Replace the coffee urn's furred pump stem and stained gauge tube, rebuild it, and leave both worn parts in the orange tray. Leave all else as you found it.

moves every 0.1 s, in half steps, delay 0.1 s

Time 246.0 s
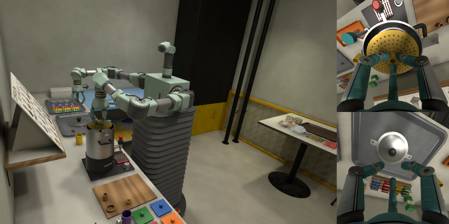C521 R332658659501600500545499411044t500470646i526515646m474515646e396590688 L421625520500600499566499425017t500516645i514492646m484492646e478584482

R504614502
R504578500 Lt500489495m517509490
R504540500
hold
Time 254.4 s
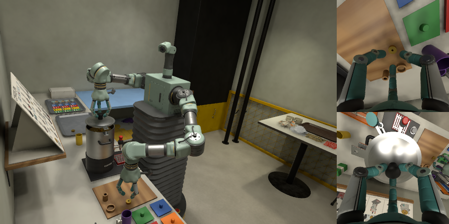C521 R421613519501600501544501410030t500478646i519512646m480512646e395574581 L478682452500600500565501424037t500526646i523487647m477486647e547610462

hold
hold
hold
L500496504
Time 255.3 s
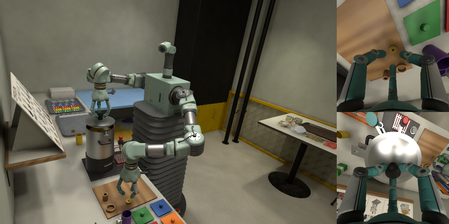C521 R421613520501600501544501410030t500478646i519512646m480512646e395574582 L477682453500600500565501424037t500526646i523487647m477486647e546610462

hold
R500506504 L500510502i498501499m502501499
R502516506 L500526502498500498500t500494498i491505496m509505496
R500522506 L500550504t500498500i496502499m504502499
R500520506 L500566504t500493497i490505496m510506496
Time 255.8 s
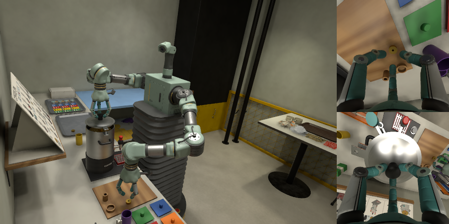C521 R421615520501600501544501410030t500478646i519512646m480512646e394576582 L477684453500600500565500424029t500523645i519489645m481489645e546612463

R500512504 L500564504t500502501i504497502m496498502
L500548502
L500526504t500504502
hold
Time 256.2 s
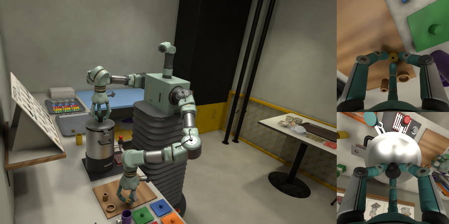C521 R421618520501600501544501410030t500478646i519512646m480512646e394577582 L477694453501600500565500424031t500524646i520488646m480488646e544617464

hold
hold
hold
R500504504 Lt500496500i496502500m504502500
R500512504
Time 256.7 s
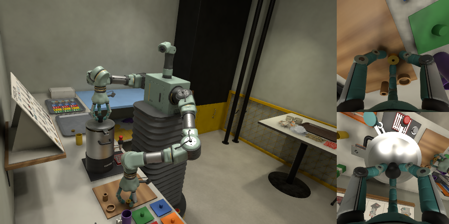C521 R421618520501600501544501410030t500478646i519512646m480512646e394577582 L477695453500600500565499424033t500524646i521487646m479488646e544617464

R500516504 Lt500496500i496502500m504502500
R500514504 Lt500496500i496503500m504502500
R500508504 Lt500496500i496503500m504502500
Lt500501500i496503500m504503500
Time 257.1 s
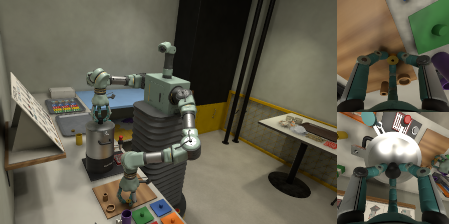C521 R421621520501600501544501410030t500478646i519512646m480512646e394580582 L477695453500600500565499424023t500520647i517490647m483490647e544617464

Rt499516493i480487489m518491492 Lt500497499i496502498m504503498
L502496502t500490495i488507493m512507493
L500482502t500483493i482510489m518510489
L500466502t500483492i481511488m519510488
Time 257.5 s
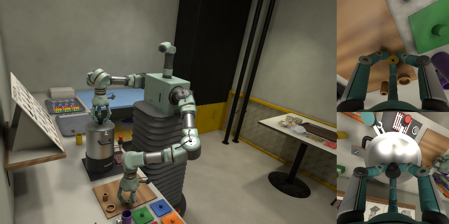C521 R421621520501600501544501410030t500478646i519512646m480512646e394580582 L477695453500600500565499424020t500519646i516491646m484492646e544617464

L500450502t500485492
Rt499516492 L500446502
Rt499516492 L500458504t500486493
Rt499516492 L500474502
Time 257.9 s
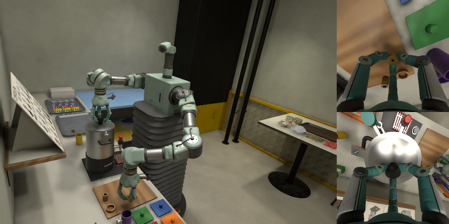C521 R421621520501600501544501410030t500478646i519512646m480512646e394580582 L477688453500600499565499424020t500518646i516491646m485492646e545613463

Rt499516493
Rt499516493m518490491
Rt499516493
Rt499516493
R500498504t499508497i490493495m510495496 L500488504
Rt500500499i499500500m501500500 L500474504
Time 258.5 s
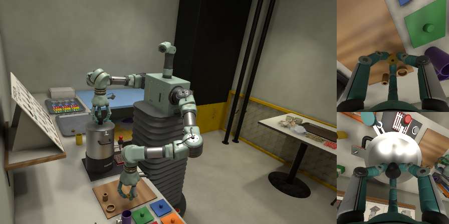C521 R421621520501600501544501410030t500478646i519512646m480512646e394580582 L477687453500600500565499424020t500518646i516491646m485492646e545613463

Rt500499500i501501500m499501500 L500444504500498500500
Rt500498500i502501500m498501500 L500410502500496500500
R500492504t500497500i503502500m497502500 L500376502500494500500
R502480504t500493500i506503500m494503500 L498348504500490500500m518509490
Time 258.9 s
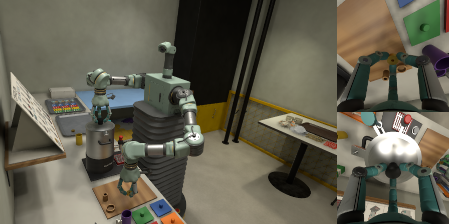C521 R421621520501600501544501410035t500475646i522513646m478513646e394580582 L477678453500600500566500425020t500518646i516491646m485492646e547607461

R498460506t500493500i506503500 L495334510500486500500
R493438513 L487328519502482500500
R475438534 L476330532502482500500
R451454562i501500500 L461336545502482498500
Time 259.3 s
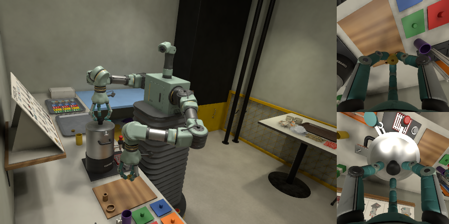C521 R421615521501600501544501410048t500468646i527516646m472516646e393574584 L476652454500600500572500430020t500518646i516491646m485492646e546595459

R425478592 L445348565502482498500
R405492616 L428364582500482498500
R392500631 L415384599500480498500
R388502635500498500500e451510642 L406406610500480498500
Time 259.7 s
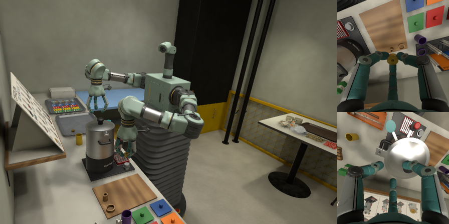C521 R409611535501600501544500410049t500468646i528516646m472516646e385572601 L467628464501600501578500438020t500518646i516491646m485492646e533583459

R390502635 L399428618502482500500
R392502635500496500500 L393448623502484500500
R392502635 L393464623502486500500
R390502635500496500500 L399474618i481512488m518508490
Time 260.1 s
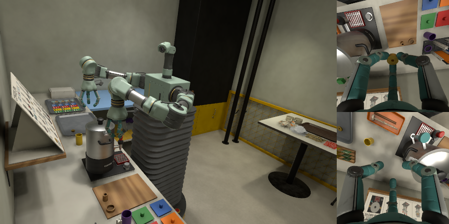C521 R390612556501600500545500411049t500468646i528516646m472516646e379573626 L450617482501600501584500446020t500518646i516491646m485492646e511578463

R388502635 L416482601500494500500
R390502635 L438486575
R392504635500498500500 L463492545e452490526
R394506633500498502500 L484494521
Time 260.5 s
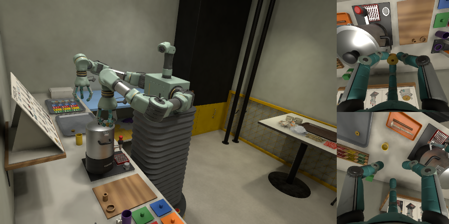C521 R372613578501600500546499411049t500468646i528516646m472516646e380573648 L436614498502600501586499449020t500518646i516491646m485491646e496577470

R394518629500496502500
R396532627
R399554622
R407576614502498502500
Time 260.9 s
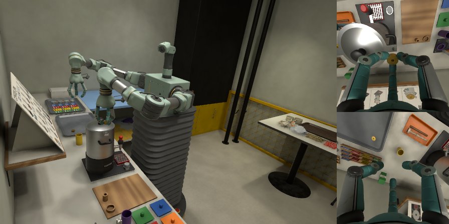C521 R354616599501600500548499412049t500468646i528516646m472516646e383575662 L435614499501600501586499449020t500518646i516491646m485491646e495576471

R420602601502496502500
R434624583
R451642564500496502500
R465654545
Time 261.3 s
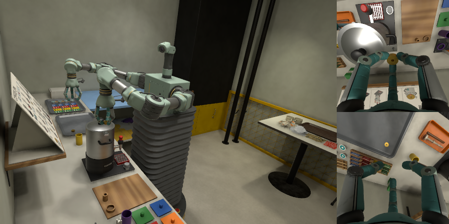C521 R340633615501600500549500413049t500468646i528516646m472516646e385583669 L435614499501600501586499449020t500518646i516491646m485491646e495576471

R480662528
R491666515
R498662506500498502500
R502654502
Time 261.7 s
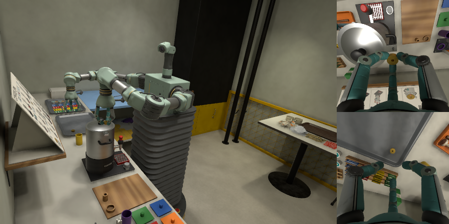C521 R336660619501600500550500413049t500468646i528516646m472516646e386595669 L435614499501600501586499449020t500518646i516491646m485491646e495576470

R504628500
R504594500
R504556500 Li480511487
R504526500
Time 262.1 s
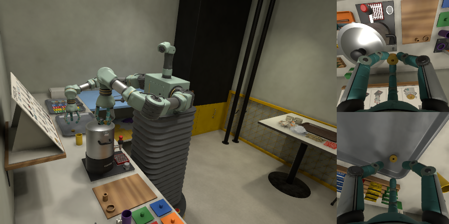C521 R336681620501600500551500414049t500468646i528516646m472516646e386603666 L435614499501600501586499449020t500518646i516491646m485491646e495576470

R504508500
hold
hold
hold
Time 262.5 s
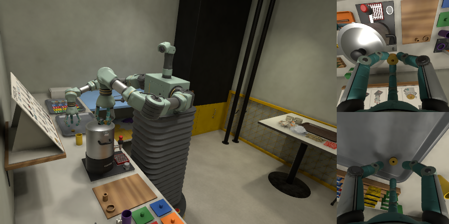C521 R336683620500600500551500414049t500468646i528516646m472516646e386603666 L435614499501600501586499449020t500518646i516491646m485491646e495576471

hold
hold
R504494498 L506498500
R506494496 L506500498
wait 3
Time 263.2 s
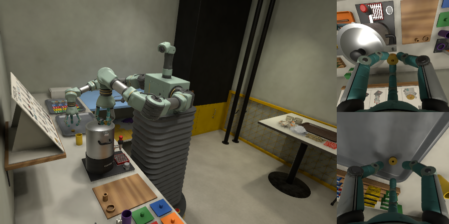C521 R336683619500600500551500414049t500468646i528516646m472516646e386603666 L435614499501600501586499449020t500518646i516491646m485491646e496576470

hold
R504510502t500504500i496498500m504497500 L504506500
R504528502498500500500 L504516500502500500500
R504552502t500504500i496498500 L504532500
R502568502t500504500i496497500m504498500 L504540500
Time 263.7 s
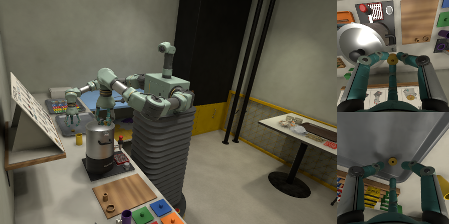C521 R337686619501600500551500414042t500471646i525515646m475514647e386605665 L435616499502600502586499449020t500518646i516491646m485491646e496578470

R504564502t500504499i495497498m505497498 L504538500
R504550500t500502500i498499500m502499500 L504528500
R504526502t500504499i494496498m506496498
Rt500500501i501500501m499501501 L504506502
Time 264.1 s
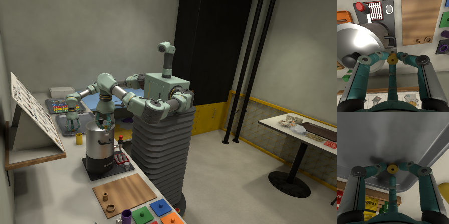C521 R337696619501600499551499414033t500475646i521512646m479512646e386610663 L435622499502600502586500449020t500518646i516491646m485491646e496582470

Rt500505499i494496498m506497498 L504500502500502500500
Rt500498501i503502501m498502501
hold
Rt500497501 L502496500500500500500
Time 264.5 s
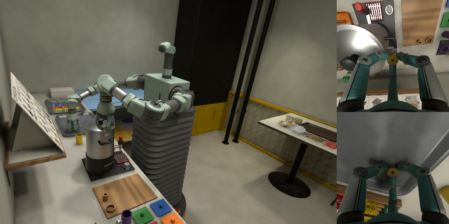C521 R337697620500600499551499414029t500477646i519511645m481511645e386610663 L435623499502600502586499449020t500518646i516491646m485491646e496582470

Rt500504500i498499501m503498501 L502500500
Rt500505500m503498501 L502506500500498498500
Rt500505500m504497500 L504510500
Rt500505500i496497500m505497500 L504506500500500498500
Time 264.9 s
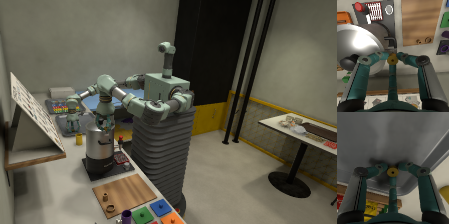C521 R337697620500600499551499414027t500479647i519511647m482511647e386610663 L435623499502600502586499449020t500518646i516491646m485491646e496583470

Rt500505500i496497500m505497500 L504502500
Rt500499500i495497500m500500499
Rt500504498i495497497m506497497
Rt500510495i487493493m513492493
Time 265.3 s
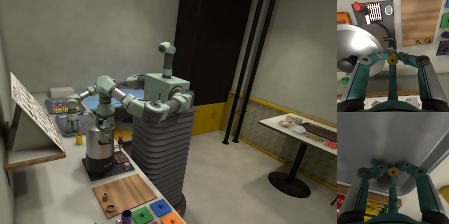C521 R337697620500600499551499414023t500480647i517509648m483510647e386610663 L435624499503600502586498449020t500518646i516491646m485491646e496583470

R502490500t500516492i483491489m519489489
R502478500t500512494i486492492m515492492
R502452500500498502500t500511495
R502420500500492502500
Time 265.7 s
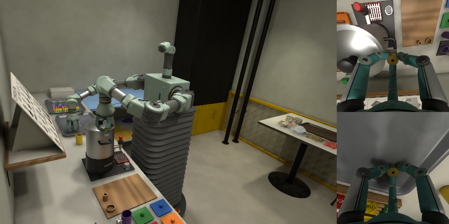C521 R337695620500600499551499414020t500482646i516509646m484509646e386609664 L435624499503600502586498449020t500518646i516491646m485491646e496583470

R502384500500476500500t500511495m515492492
R504354500500454500500i485491492
R504338498500424500500t500513494i484491491m517491491
R506334498500396500500t500514493i482489489m518490489
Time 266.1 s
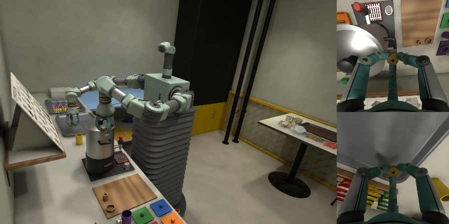C521 R336678619500600499564500423020t500482646i516509646m485509646e386599669 L435624499503600502586498449020t500518646i516491646m485491646e496583470

R511338493500376500500t500515493i480489488m520489488
R517342487500364500500
R526350476500360500500
R535356463502358500500e493428483 Le498500502
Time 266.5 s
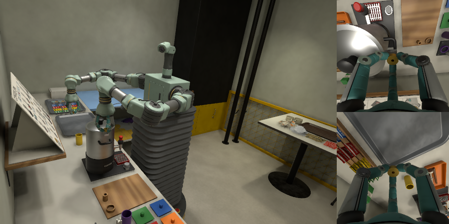C521 R338652618500600499598500480020t500483646i516509646m485508646e386588671 L435624499503600502586498449020t500518646i516491646m485491646e496583470

R546366450502358500500
R559378437502356500500
R572394424500356498500
R581412413500356498500
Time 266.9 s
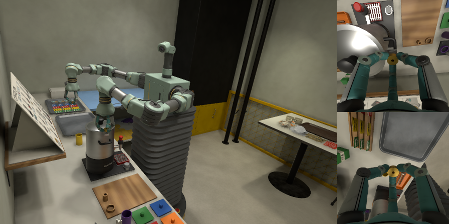C521 R345631610500600500583500555020t500483646i516509646m485508646e385577668 L435624499503600502586498449020t500518646i516491646m485491646e496583470

R589428403500358500500 Lt501486493m517508491
R596446398500358500500
R600460394500358500500
R602472392500358500500
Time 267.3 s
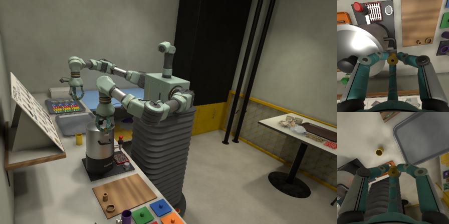C521 R359620595500600500518500598020t500483646i516509646m485508646e383569659 L435624499503600502586498449020t500518646i516491646m485491646e496583470

R602480390500358500500
R604486390500358500500
R604488388500358498500i481488488m520491489
R605488385500358498500
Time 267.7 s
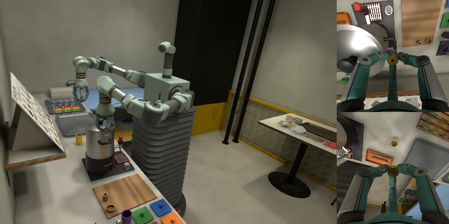C521 R375617577499600501442499582020t500483646i516509646m485508646e381564644 L435624499503600502586498449020t500518646i516491646m485491646e496583470

R609486383500368498500
R615486379500384500500
R613486379498412500500
R607488385498442500500
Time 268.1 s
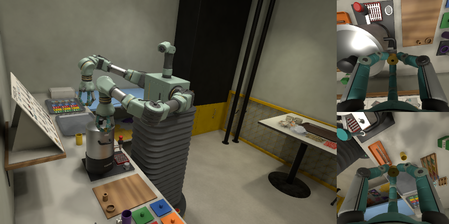C521 R392615558499600501403499523020t500483646i517509646m485509646e382559624 L435624499503600502586498449020t500518646i516491646m485491646e496583470

R591490405498468498500
R567492431
R543494459500494500500
R523496480500498500500
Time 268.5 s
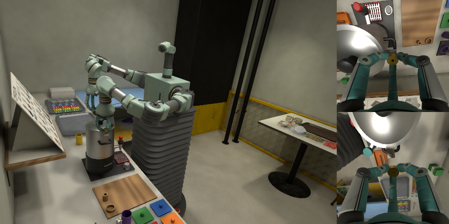C521 R406614542500600501400500504020t500483646i517509646m485509646e386557609 L435624499503600502586498449020t500518646i516491646m485491646e495583470

hold
hold
hold
hold
Ri479489488m519489489
